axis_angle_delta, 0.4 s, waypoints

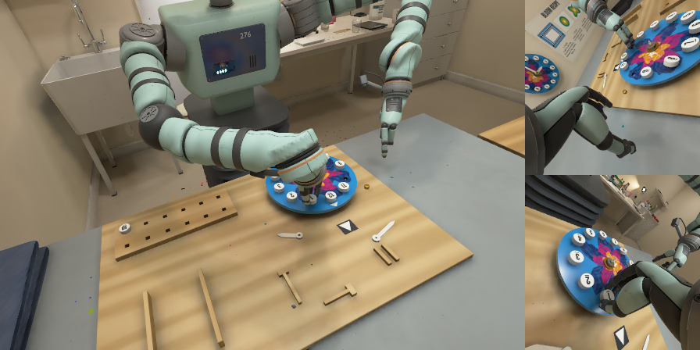R 533 -7 58, 0 0 -100, -64 77 0, 17, tips 13 25 104, 18 53 105, 3 54 105. L 480 237 79, 0 0 -100, -77 64 0, 48, tips 13 2 103, 12 -80 105, 5 -37 62. Base. Camera 915 -239 480, -74 25 -62, 40 91 -10

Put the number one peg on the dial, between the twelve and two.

right position: 0.0 0.0 -0.4; rotation: 0.99 0.03 -0.15 0.1; gripper: 0.1; thumb: 0.0 1.0 -0.3; index: -0.1 -0.6 -0.2; middle: 0.0 -0.5 -0.2
left position: 0.0 0.0 0.0; gripper: 4.8; thumb: 0.0 0.0 0.0; index: 0.0 0.0 0.0; middle: 0.0 0.0 0.0
base: 0.0 0.0 0.0
